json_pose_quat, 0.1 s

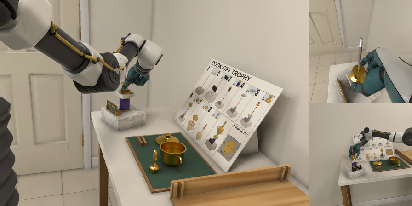R 675 -332 154, 11 52 -85, 98 -20 0, 27, tips 15 17 124, 15 77 125, 6 42 71, -10 41 61, -22 40 56. Base. Camera -458 -440 498, 94 -1 -34, 1 -100 6
{"arm": {"position": [0.675, -0.332, 0.154], "rotation": [0.174, -0.743, -0.610, -0.214], "gripper": 0.027, "thumb": [0.015, 0.017, 0.124], "index": [0.015, 0.077, 0.125], "middle": [0.006, 0.042, 0.071], "ring": [-0.010, 0.041, 0.061], "little": [-0.022, 0.040, 0.056]}, "base": [0.000, 0.000, 0.000]}

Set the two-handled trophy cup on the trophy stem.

{"arm": {"position": [0.676, -0.332, 0.154], "gripper": 0.028, "index": [0.015, 0.076, 0.125], "middle": [0.006, 0.044, 0.074], "ring": [-0.010, 0.040, 0.065], "little": [-0.021, 0.039, 0.059]}}
